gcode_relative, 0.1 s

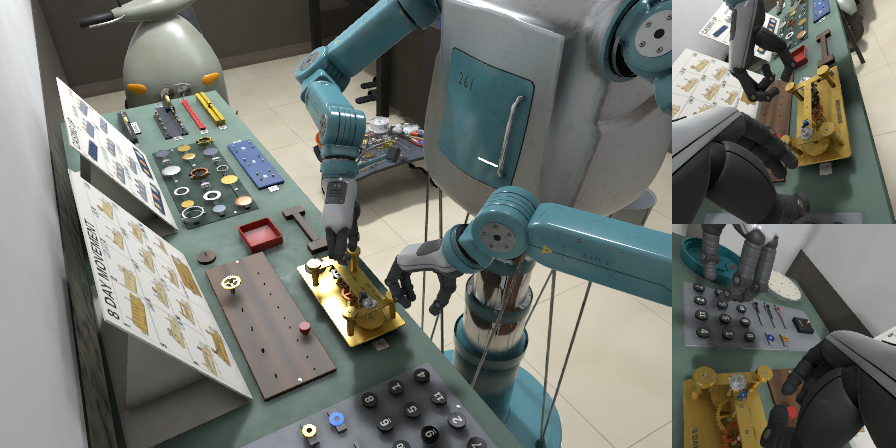R 378 8 131, -8 12 -99, 70 71 3, 5, tips 17 32 106, 18 62 107, 6 43 74. L 340 171 146, 0 0 -100, -52 85 0, 26, tips 15 -27 124, 24 -68 126, 6 -68 125. Base. Camera 692 640 717, -34 -73 -59, -89 45 -4

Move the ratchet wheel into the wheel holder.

T1 G91 G1 X1.3 Y13.0 Z-10.1 A0.2 B0.2 C0.2 S5.5
T2 G91 G1 X-5.1 Y5.8 Z1.0 A0.0 B0.1 C-0.9 S26.6
